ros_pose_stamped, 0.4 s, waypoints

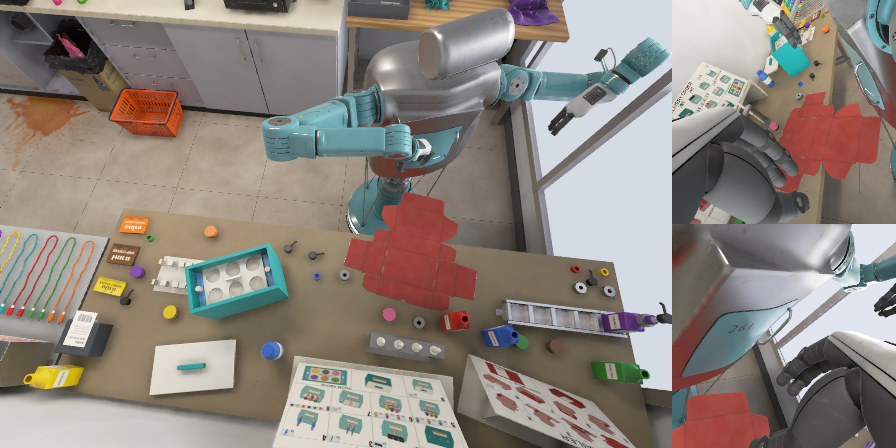R 251 -121 402, 1 0 -100, -31 95 0, 57, tips 15 11 124, 21 83 125, 4 82 125. L 251 319 462, -1 0 -100, -36 93 0, 18, tips 15 -30 124, 21 -63 125, 4 -63 125. Base. Camera 716 -447 1205, -37 7 -93, 21 98 -1
right_pose: {position: {x: 0.2505, y: -0.1207, z: 0.4016}, orientation: {x: -0.156, y: 0.988, z: 0.000, w: 0.005}}
right_gripper: {position: 0.0567}
right_thumb: {thumb_x: 0.0146, thumb_y: 0.0109, thumb_z: 0.1243}
right_index: {index_x: 0.0212, index_y: 0.0828, index_z: 0.1255}
right_middle: {middle_x: 0.0038, middle_y: 0.0824, middle_z: 0.1251}
left_pose: {position: {x: 0.2505, y: 0.3189, z: 0.4624}, orientation: {x: 0.185, y: -0.983, z: -0.001, w: 0.004}}
left_gripper: {position: 0.0177}
left_thumb: {thumb_x: 0.0153, thumb_y: -0.0305, thumb_z: 0.1243}
left_index: {index_x: 0.0214, index_y: -0.0632, index_z: 0.1252}
left_middle: {middle_x: 0.0038, middle_y: -0.0631, middle_z: 0.1250}
base: {forward: 0.0000, left: 0.0000, turn_left: 0.000}

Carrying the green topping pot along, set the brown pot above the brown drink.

right_pose: {position: {x: 0.2499, y: -0.1199, z: 0.4020}, orientation: {x: -0.156, y: 0.988, z: -0.001, w: 0.005}}
right_gripper: {position: 0.0568}
right_thumb: {thumb_x: 0.0147, thumb_y: 0.0107, thumb_z: 0.1243}
right_index: {index_x: 0.0211, index_y: 0.0824, index_z: 0.1255}
right_middle: {middle_x: 0.0038, middle_y: 0.0825, middle_z: 0.1251}
left_pose: {position: {x: 0.2498, y: 0.3196, z: 0.4625}, orientation: {x: 0.185, y: -0.983, z: 0.000, w: 0.004}}
left_thumb: {thumb_x: 0.0154, thumb_y: -0.0300, thumb_z: 0.1243}
base: {forward: 0.0335, left: 0.0970, turn_left: 0.130}
